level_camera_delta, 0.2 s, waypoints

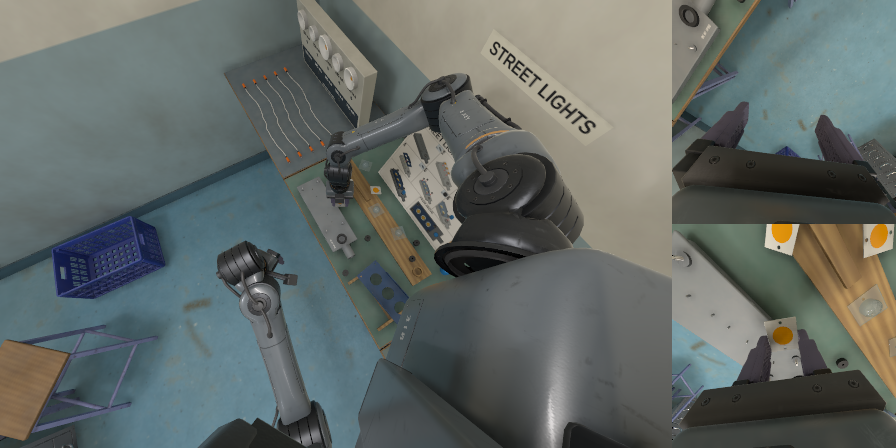R 17 845 404, 3 100 -3, 100 -3 -4, 39. L -184 670 90, 0 100 0, -42 0 -91, 94. Base. Camera 1726, 0 94 35, 100 0 0

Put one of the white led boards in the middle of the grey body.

R451503501502459502494 L500500500 B500500500
